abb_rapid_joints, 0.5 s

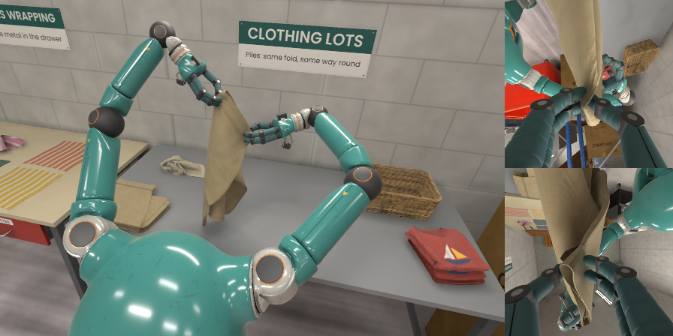R joints 142 71 -94 74 8 86 14, 477 -77 423, -42 87 -24, -90 -43 1, 22, tips 0 -39 145, 12 0 147, -12 0 147. L joints 154 52 -61 52 -42 101 44, 463 18 542, -6 -72 -69, 94 -27 20, 0, tips 0 5 145, 12 -11 147, -12 -12 146. Torso joints 360. Base. Camera -359 -259 828, 84 17 -52, 22 -97 4
T_ROB_R: MoveAbsJ [142.1,71.4,-93.6,74.2,7.9,85.9,13.8], vmax, fine, tool0;
T_ROB_R: g_MoveTo 22.4;
T_ROB_R: Set_thumb [0.0,-39.3,145.4];
T_ROB_R: Set_index [11.5,0.4,147.1];
T_ROB_R: Set_middle [-11.5,0.1,146.6];
T_ROB_L: MoveAbsJ [154.2,51.8,-61.0,52.0,-41.6,100.7,43.6], vmax, fine, tool0;
T_ROB_L: g_MoveTo 0.0;
T_ROB_L: Set_thumb [0.0,4.9,145.0];
T_ROB_L: Set_index [11.5,-10.7,147.2];
T_ROB_L: Set_middle [-11.5,-11.7,146.2];
Set_torso [360.0];
Set_base [0.0,0.0,0.0];

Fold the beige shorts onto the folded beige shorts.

T_ROB_R: g_MoveTo 13.8;
T_ROB_R: Set_thumb [0.0,-30.1,145.5];
T_ROB_R: Set_index [11.5,0.1,147.1];
T_ROB_R: Set_middle [-11.5,0.5,147.2];
T_ROB_L: MoveAbsJ [154.3,51.8,-61.0,51.9,-41.6,100.8,43.6], vmax, fine, tool0;
T_ROB_L: Set_thumb [0.0,-20.1,129.3];
T_ROB_L: Set_index [11.5,11.7,136.3];
T_ROB_L: Set_middle [-11.5,8.5,136.8];
Set_base [0.0,0.2,0.0];
